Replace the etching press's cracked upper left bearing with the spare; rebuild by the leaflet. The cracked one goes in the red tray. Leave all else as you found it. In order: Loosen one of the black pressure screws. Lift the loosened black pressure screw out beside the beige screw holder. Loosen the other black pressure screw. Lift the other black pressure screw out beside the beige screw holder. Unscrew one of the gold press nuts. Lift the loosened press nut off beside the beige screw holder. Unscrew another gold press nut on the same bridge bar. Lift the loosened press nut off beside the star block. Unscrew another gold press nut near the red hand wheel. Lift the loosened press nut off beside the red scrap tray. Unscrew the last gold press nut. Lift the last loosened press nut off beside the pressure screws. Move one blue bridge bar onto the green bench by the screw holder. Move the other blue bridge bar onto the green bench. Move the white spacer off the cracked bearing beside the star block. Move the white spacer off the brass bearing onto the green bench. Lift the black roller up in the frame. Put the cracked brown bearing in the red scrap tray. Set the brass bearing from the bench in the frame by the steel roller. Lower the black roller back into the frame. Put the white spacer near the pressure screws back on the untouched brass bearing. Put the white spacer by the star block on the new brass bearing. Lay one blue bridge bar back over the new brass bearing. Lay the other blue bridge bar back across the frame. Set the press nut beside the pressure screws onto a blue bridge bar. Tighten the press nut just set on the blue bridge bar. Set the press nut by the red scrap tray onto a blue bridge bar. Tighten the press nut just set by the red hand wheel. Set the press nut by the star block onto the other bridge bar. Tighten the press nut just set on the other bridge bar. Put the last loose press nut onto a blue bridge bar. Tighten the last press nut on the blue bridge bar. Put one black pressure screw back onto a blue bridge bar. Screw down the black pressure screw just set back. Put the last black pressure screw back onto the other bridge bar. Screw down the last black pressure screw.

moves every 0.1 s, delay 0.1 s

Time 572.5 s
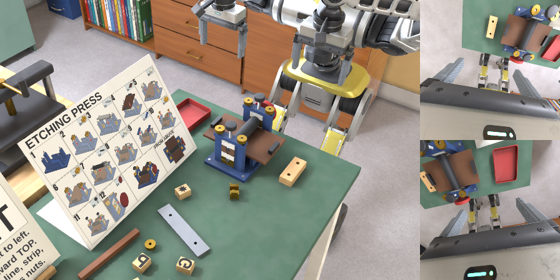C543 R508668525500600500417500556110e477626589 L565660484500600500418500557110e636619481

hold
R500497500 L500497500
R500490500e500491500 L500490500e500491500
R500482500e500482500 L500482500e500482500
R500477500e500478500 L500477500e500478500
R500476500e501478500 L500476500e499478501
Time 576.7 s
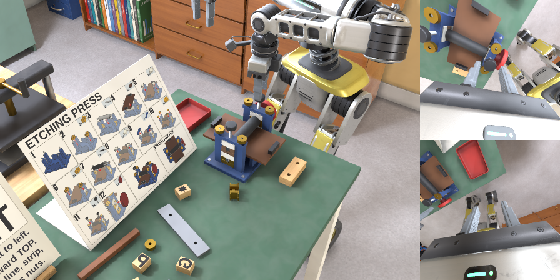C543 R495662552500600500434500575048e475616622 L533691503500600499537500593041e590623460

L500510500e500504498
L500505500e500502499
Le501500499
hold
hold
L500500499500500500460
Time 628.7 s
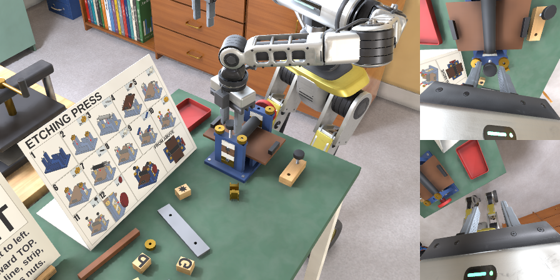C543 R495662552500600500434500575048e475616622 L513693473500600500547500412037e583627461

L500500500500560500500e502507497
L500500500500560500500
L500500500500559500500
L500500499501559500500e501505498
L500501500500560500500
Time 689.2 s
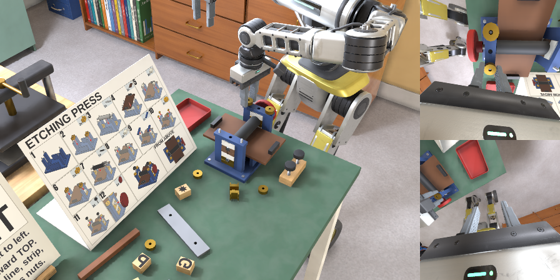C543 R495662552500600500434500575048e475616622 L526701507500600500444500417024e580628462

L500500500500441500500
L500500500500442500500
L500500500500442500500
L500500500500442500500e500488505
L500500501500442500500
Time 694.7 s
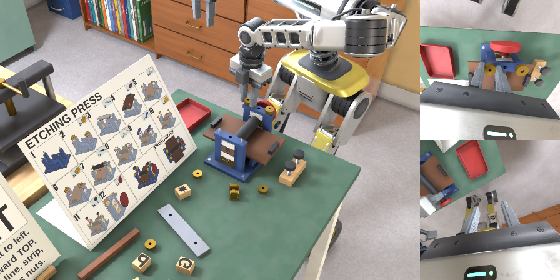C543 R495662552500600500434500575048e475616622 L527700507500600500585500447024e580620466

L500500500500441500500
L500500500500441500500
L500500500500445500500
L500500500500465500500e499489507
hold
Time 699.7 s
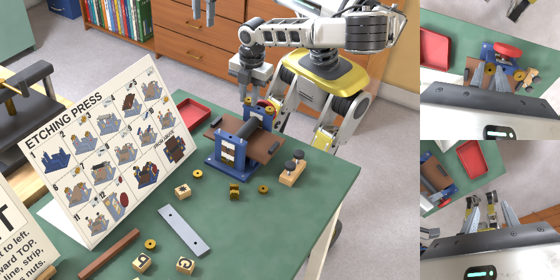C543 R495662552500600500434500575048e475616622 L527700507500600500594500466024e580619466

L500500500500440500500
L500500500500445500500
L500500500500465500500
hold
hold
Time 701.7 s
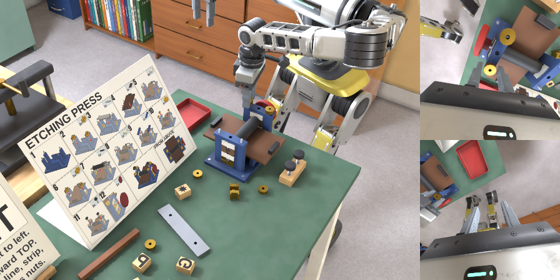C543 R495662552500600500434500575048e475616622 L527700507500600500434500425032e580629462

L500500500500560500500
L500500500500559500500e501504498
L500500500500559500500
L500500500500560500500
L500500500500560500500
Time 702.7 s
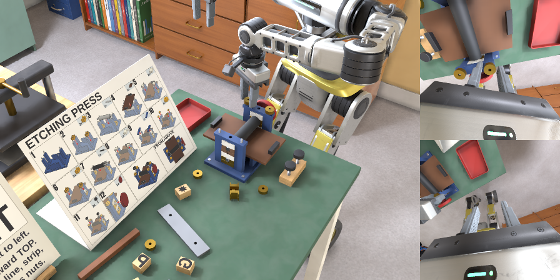C543 R495662552500600500434500575048e475616622 L527700507500600500458500591025e580636460

L500500500500445500500e500493502
L500500500500440500500
L500500500500440500500
L500500500500440500500e500492502
L500500500500440500500
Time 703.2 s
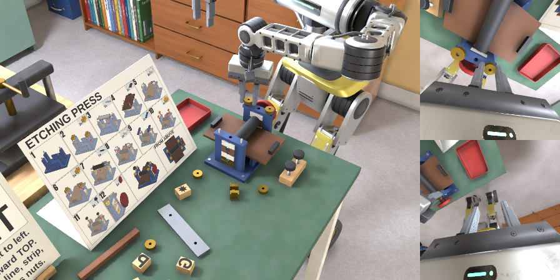C543 R495662552500600500434500575048e475616622 L527700507500600500401500512025e580632461

L500501501500440500500
L500501501500441500500
L500500500500441500500e500491503
L500500500500440500500
L500500500500440500500
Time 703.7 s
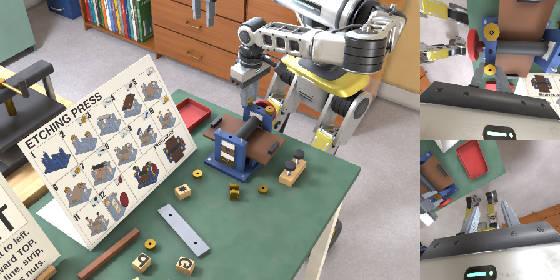C543 R495662552500600500434500575048e475616622 L527700507500600500446500416025e580628462

L500500500500441500500e500491503
L500500500500441500500
L500500500500440500500
L500500500500440500500e499488506
L500500500500440500500
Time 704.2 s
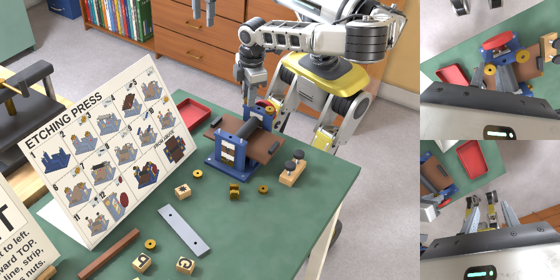C543 R495662552500600500434500575048e475616622 L527700507500600500562500421025e580623464

L500500500500441500500
L500499500500441500500
L500499500500440500500
L500498500500440500500e499484509
L500499501500445500500
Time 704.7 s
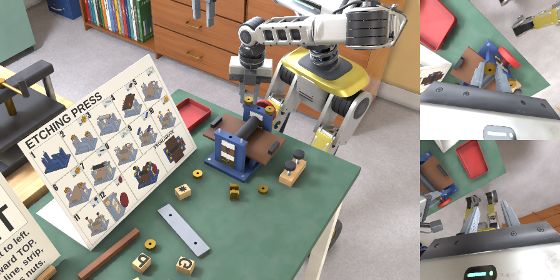C543 R495662552500600500434500575048e475616622 L527700507500600500599500510025e580616468

L499499500500465500500
L500500500
hold
hold
L500492500
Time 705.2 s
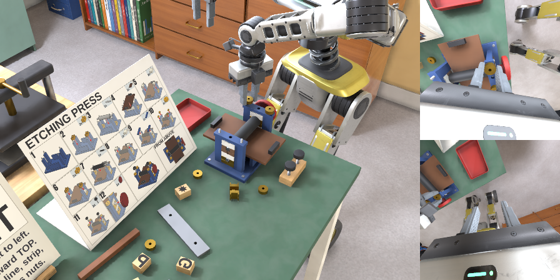C543 R495662552500600500434500575048e475616622 L527699508500600500587500550025e580614469

L499486500500504500500
L498486502500522500500
L496491504500542500500
L493498507500552500500
L490503511500554500500
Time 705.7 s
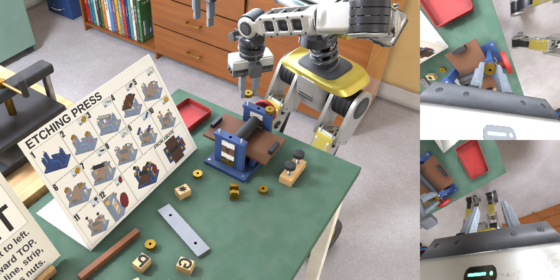C543 R495662552500600500434500575048e475616622 L525694509500600500600500499025e579616468

L487508514500554500500
L486512516500554500500
L485518517500554501500e478517508
L484523517500554501500
L485528516500554501500
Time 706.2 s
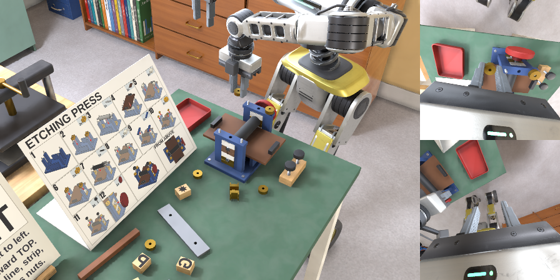C543 R495662552500600500434500575048e475616622 L518701517500600500560500420025e568626471

L486532515500554501500
L488537513500554500500
L491540510500552500500
L494538506500545501500
L497532503500536501500
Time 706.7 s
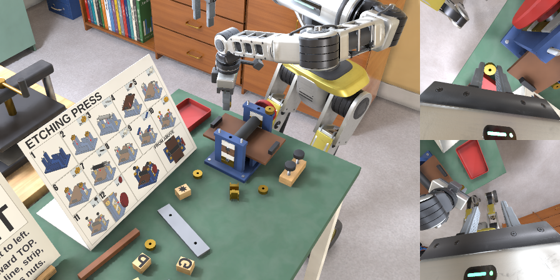C543 R495662552500600500434500575048e475616622 L512720524501600500466500406025e558642476

L499522501500520500500
L500512500500507500500
L500506500
L500503500
L500502500
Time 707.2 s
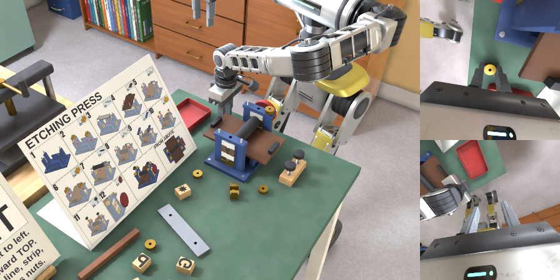C543 R495662552500600500434500575048e475616622 L511729524500600500443500418025e557646477

hold
hold
R496495509 L500501500500500500513
R493490517
R492488520 L500497500
R493490517 L500491500e501490500
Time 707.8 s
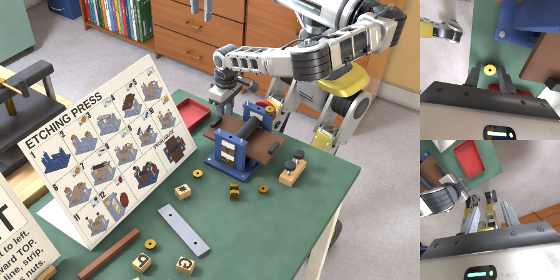C543 R492659558500600500434501575048e476618627 L511729525500600500443500418038e557646477

R496494510 L500486500e502488499
L501481500500503500500
L503468497500521500500
L506456494500541500500
L511453490500551500500
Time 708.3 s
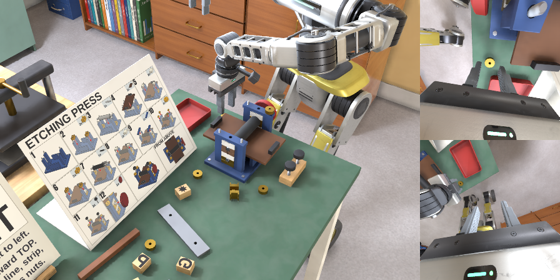C543 R491658561500600500434500575048e476618630 L512714523499600500421500439038e561637474

L517457485500554499500
L522463480500556499500
L525470477500556500500
L528477476500556500500
L529483475500556499500e535497481
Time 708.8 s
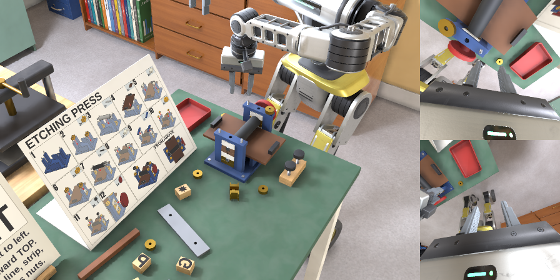C543 R491658561500600500434500575048e476618630 L524695512499600500407499537038e577632463

L528488475500556499500
L527493476499557500500
L524499479499557500500
L520503482500556499500e525509490
L514507487500556499500e518509493
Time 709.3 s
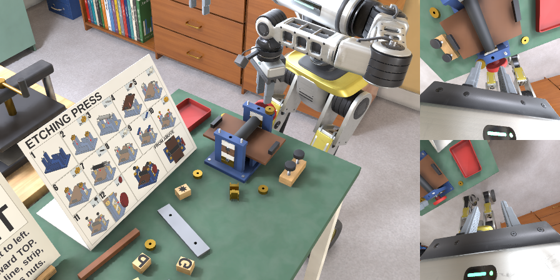C543 R491657561500600500434500575048e476619630 L538692500500600500487500599038e594635455

L509511491500552500500e512510495
L505515496499533500500
L502518499
L500515500
L500509500
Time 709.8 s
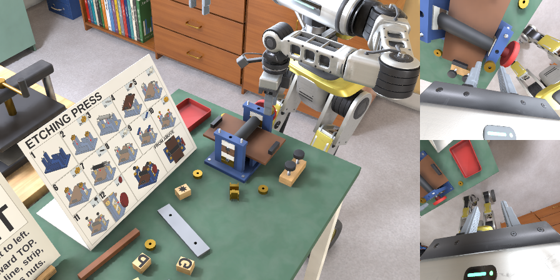C543 R491658561500600500434500575048e476619630 L541700498500600500537500593038e597640453

L499504500500500500500
hold
L500500500
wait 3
L500500500500500500462
hold
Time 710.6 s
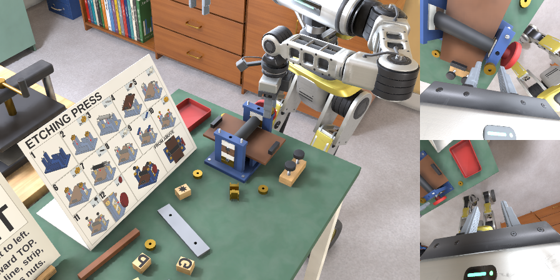C543 R491658561500600500434500575048e476619630 L541701498500600500537500593033e597640453

hold
hold
L500500500500487500500
L500500500500464500500
L500500500500448500500
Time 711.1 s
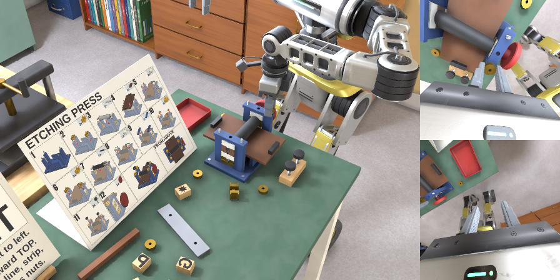C543 R491658561500600500434500575048e476619630 L541701498500600500522500598023e597640453

L500500500500443500500e499497501
L500500500500442500500
L500500500500442500500e501496500
L500500500500443500500
L500500500500443500500e500494501
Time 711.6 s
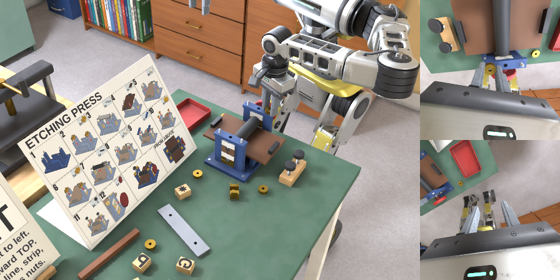C543 R491658561500600500434500575048e476619630 L541701498500600500419500558023e597639453

L500500500500442500500
L500500500500442500500
L500500500500442500500
L500500500500442500500e500495501
L500500500500443500500
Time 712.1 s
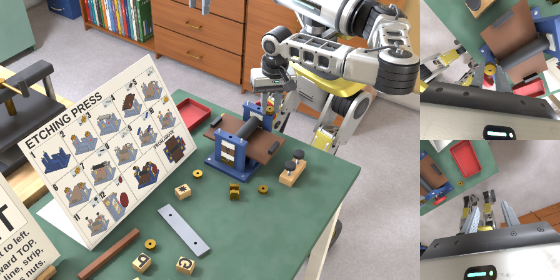C543 R491658561500600500434500575048e476619630 L541701498500600500406500465023e597637454

L500500500500443500500
L500500500500442500500e500495501
L500500500500442500500
L500500500500442500500
L500500500500442500500e499494502
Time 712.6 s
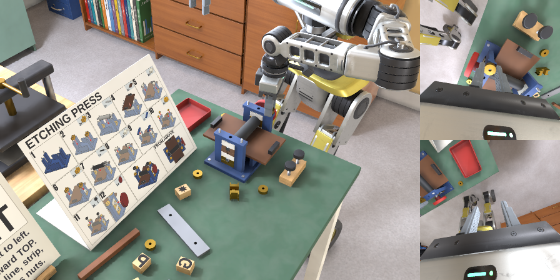C543 R491657561500600500434500575048e476618630 L541701498500600500487500401023e597634454

L500500500500443500500
L500500500500443500500
L500500500500442500500
L500500500500442500500e500493502
L500500500500442500500
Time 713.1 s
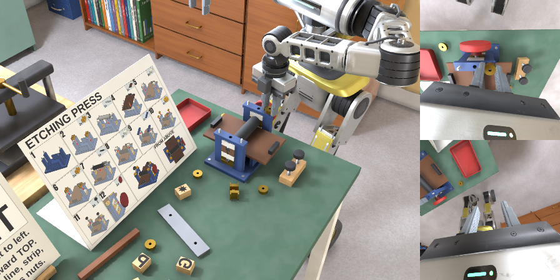C543 R491658561500600500434500575048e476619630 L541701498500600500581500442023e597631455

L500500500500443500500
L500500500500443500500
L500500500500442500500e498493503
L500500500500455500500
L500500500500478500500
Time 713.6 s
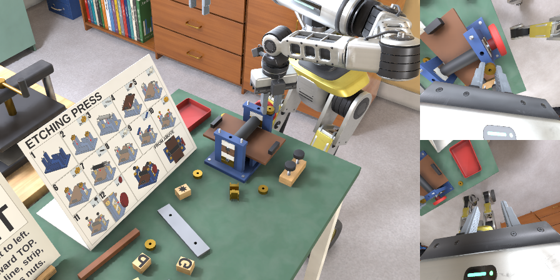C543 R491657561500600500434500575048e476619630 L541700498500600500591500542023e597628456

hold
hold
L500500500500525500510
L500500500500550500509
L500500500500559500500e500504499
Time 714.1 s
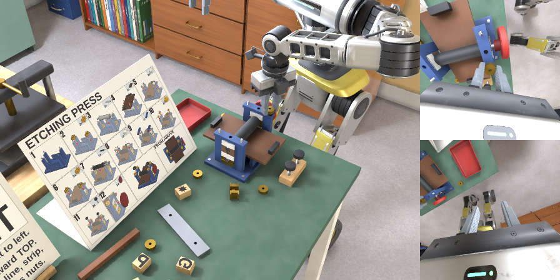C543 R491658561500600500434500575048e476619630 L541701498500600500596500529033e597630455

L500500500500559500500
L500500500500560500500
L500501500500560500500
L500500500500559500500e500504499
L500500500500559500500
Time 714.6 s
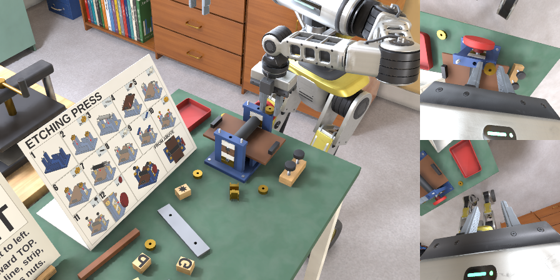C543 R491658561500600500434500575048e476619630 L541701498500600500568500427032e597633455

L500500500500560500500
L500500500500560500500e500504499
L500500500500560500500
L500500500500560500500
L500500500500559500500e500504499
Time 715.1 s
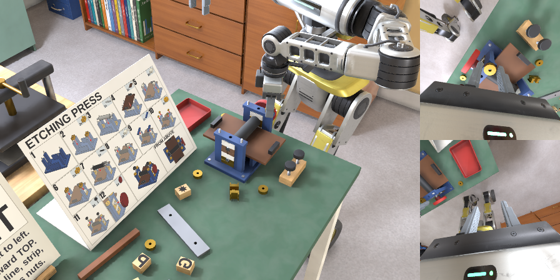C543 R491658561500600500434500575048e476619630 L541701498500600500463500407032e597635454

L500500500500559500500
L500500500500560500500
L500500500500560500500e501503499
L500500500500559500500
L500500500500559500500
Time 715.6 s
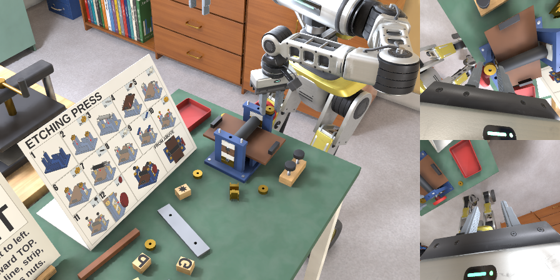C543 R491658561500600500434500575048e476619630 L541701498500600500400500492032e597637454

L500500500500560500500e501503499
L500500500500560500500
L500500500500559500500
L500500500500551500468
L500500500500510500500e499498501
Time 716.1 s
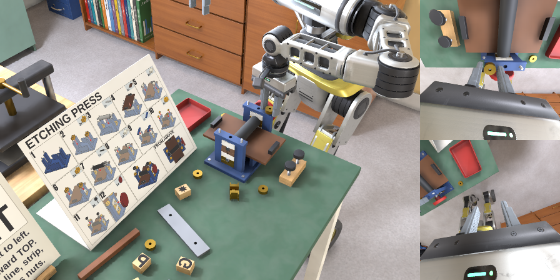C543 R491658561500600500434500575048e476619630 L541701498500600500448500586032e597640453

L500500500500466500500
L500500500500445500500
L500500500500441500500
L500500500500441500500e499495501
L500500500500441500500
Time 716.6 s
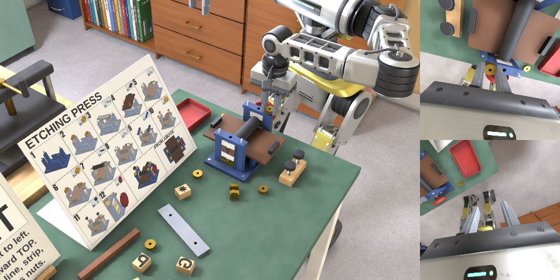C543 R491657561500600500434500575048e476618630 L541700498500600500405500532023e597638454

L500500500501441500500
L500500500501440500500e501495501
L500500500500440500500
L500500500500441500500
L500500500500441500500
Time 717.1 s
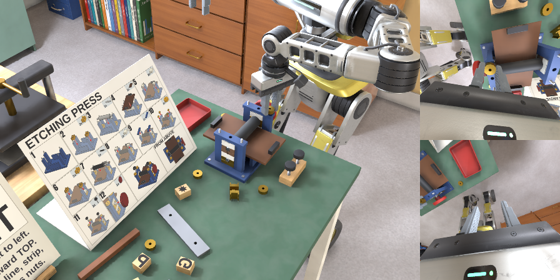C543 R491658561500600500434500575048e476619630 L540700498500600500437500422023e597636454

L500500500500441500500e499493502
L500500500500441500500
L500500500500441500500
L500500500500441500500
L500500500500441500500e499493502
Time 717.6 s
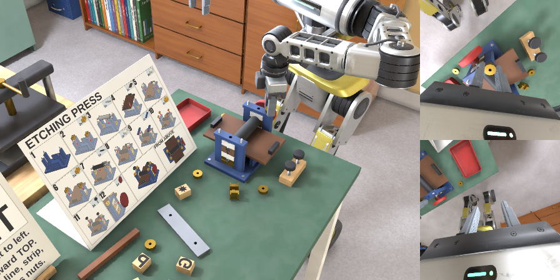C543 R491658561500600500434500575048e476619630 L540700498500600500532500405023e597633454

L500500500500441500500
L500500500500441500500
L500500500500441500500
L500500501500441500500e500492502
L500500501500441500500
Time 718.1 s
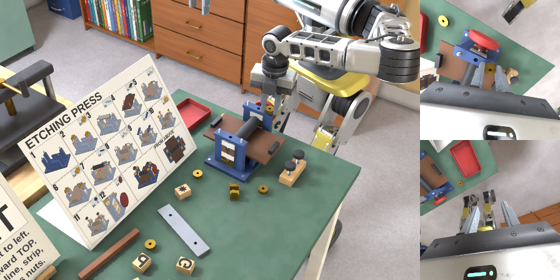C543 R491658561500600500434500575048e476619630 L541700498500600500600500497023e597630455

L500500501500445500500
L500500500500465500500
hold
L500500500500498500500
hold
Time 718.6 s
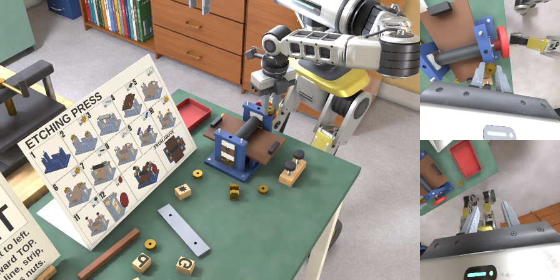C543 R491658561500600500434500575048e476619630 L541700498500600500588500548023e597628456

hold
L500500501500525500510
L500500501500550500509e499505499
L500500500500559500500
L500500499500559500500e502504498
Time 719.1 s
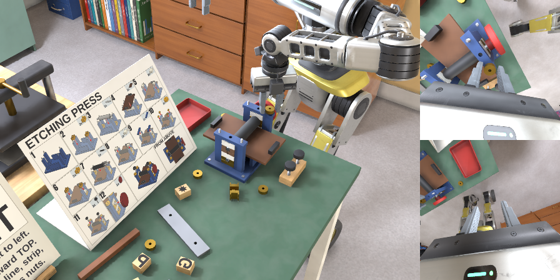C543 R491657561500600500434500575048e476619630 L541700498500600500600500492032e597630455

L500501499500559500500
L499500500500560500500
L500500500500560500500
L500500500500559500500e500504499
L500500500500559500500
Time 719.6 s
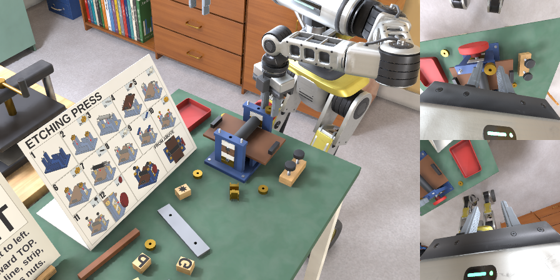C543 R491657561500600500434500575048e476619630 L541700498500600500536500407032e597633454

L500500500500560500500
L500500500500560500500e500505499
L500500500500560500500
L500500500500559500500
L500500500500559500500e500501500
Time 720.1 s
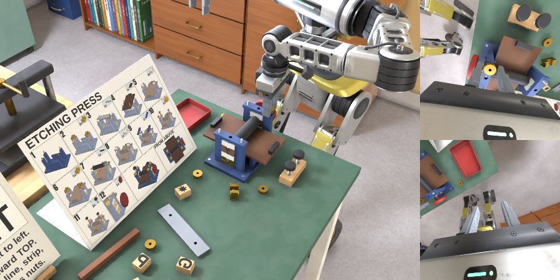C543 R491658561500600500434500575048e476618630 L540700498500600500432500427032e597636454

L500500500500560500500
L500500500500560500500
L500500500500559500500
L500500500500559500500e499503500
L500500500500560500500
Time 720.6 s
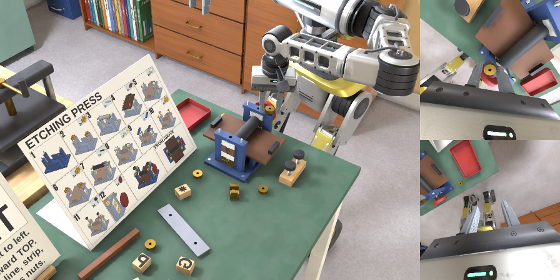C543 R491657561500600500434500575048e476619630 L541700498500600500404500529032e597638453

L500500500500560500500
L500501500500559500500
L500500500500551500468e500501500
L500500500500510500500
L500499500500466500500
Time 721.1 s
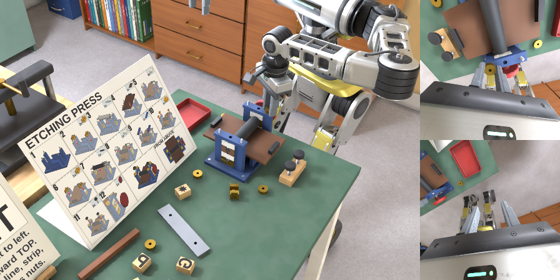C543 R491658561500600500434500575048e476619630 L541701498500600500455500590023e597639453

L500499500500444500500
L500499500500440500500e500494501
L500499500500440500500
L500499500500441500500
L500499500500441500500
